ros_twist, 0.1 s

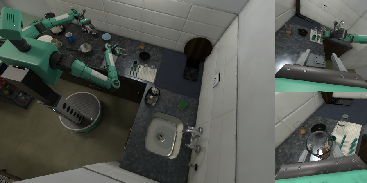R 530 -538 1055, 45 -68 -57, -83 -55 -1, 59. L 647 -176 1173, -32 -88 -34, -93 22 30, 68. Base. Camera -412 -870 2223, 42 7 -91, 24 -97 4

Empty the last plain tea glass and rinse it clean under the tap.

right_twist: {linear: {x: -0.047, y: -0.067, z: 0.091}, angular: {x: -0.09, y: 0.00, z: -0.24}}
right_gripper: {position: 0.049}
left_twist: {linear: {x: 0.000, y: 0.000, z: 0.000}, angular: {x: 0.00, y: 0.00, z: 0.00}}
left_gripper: {position: 0.068}
cmd_vel: {linear: {x: 0.000, y: 0.000}, angular: {z: 0.00}}
